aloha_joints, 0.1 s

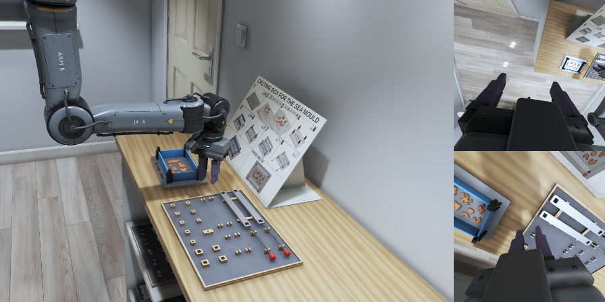R joints -4 -1 -2 97 -16 -92 -24, 403 -207 73, 0 0 -100, 67 -74 0, 26. L joints 153 49 -142 106 -83 35 131, 440 374 555, 0 0 -100, 0 -100 0, 94. Torso joints 726. Base. Camera -6 -1152 665, 39 81 -44, 91 -40 8
[2.675, 0.858, -2.478, 1.853, -1.443, 0.616, 2.289, 1.00, -0.077, -0.013, -0.032, 1.688, -0.283, -1.614, -0.425, 0.28, 0.726, 0.000, 0.000, 0.000]

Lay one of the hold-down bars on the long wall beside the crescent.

[2.674, 0.857, -2.478, 1.852, -1.443, 0.616, 2.289, 1.00, -0.016, -0.023, 0.112, 1.624, -0.466, -1.612, -0.717, 0.28, 0.726, 0.000, 0.000, 0.000]
